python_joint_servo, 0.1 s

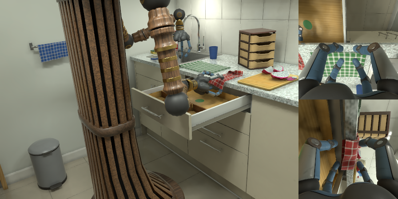R joints -81 -18 32 103 -70 -50 130, 637 -33 890, 99 0 -17, 12 -71 70, 96, tips 0 -58 179, 58 0 179, 0 58 179, -58 0 179. L joints 57 51 -73 108 55 -114 -8, 638 315 1028, 0 0 -100, -71 71 0, 50, tips 0 35 179, 35 0 179, 0 -35 179, -34 0 179. Torso joints 454. Base. Camera -528 -1170 1413, 47 81 -35, 84 -53 -8
right.servo_j([-1.417, -0.307, 0.561, 1.798, -1.219, -0.873, 2.262])
right.gripper.move(0.096)
right.move_thumb(0.000, -0.058, 0.179)
right.move_index(0.058, 0.000, 0.179)
right.move_middle(0.000, 0.058, 0.179)
right.move_ring(-0.058, 0.000, 0.179)
left.servo_j([0.999, 0.899, -1.270, 1.891, 0.965, -1.996, -0.136])
left.gripper.move(0.050)
left.move_thumb(0.000, 0.035, 0.179)
left.move_index(0.035, 0.000, 0.179)
left.move_middle(0.000, -0.035, 0.179)
left.move_ring(-0.034, 0.000, 0.179)
torso.move(0.454)
base.move(0.000, 0.000, 0.000)

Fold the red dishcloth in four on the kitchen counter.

right.servo_j([-1.442, -0.312, 0.577, 1.798, -1.214, -0.881, 2.266])
